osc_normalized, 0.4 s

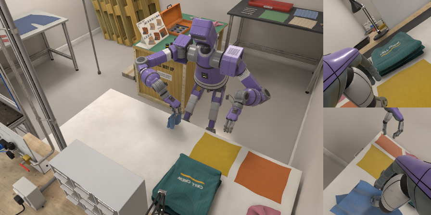R 478 -30 952, 0 8 -100, 5 100 8, 3, tips 15 41 122, 21 59 125, 4 58 124, -12 54 122. L 470 318 962, 34 0 -94, -94 0 -34, 34, tips 14 -23 124, 21 -72 126, 4 -71 126, -13 -72 122. Base. Camera 1561 481 2067, -65 -37 -67, -48 88 -2

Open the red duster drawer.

[0.000, 0.000, 0.000, 0.000, 0.000, 0.000, 1.00, 0.000, 0.000, 0.000, 0.000, 0.000, 0.000, 0.000, 0.000, 0.000, 0.000, 0.000, 0.000, 0.000, 0.000, 0.000, 0.000, 0.000, 0.000, 0.30, 0.000, 0.000, 0.000, 0.000, 0.000, 0.000, 0.000, 0.000, 0.000, 0.000, 0.000, 0.000, -0.302, 0.417, -0.051]
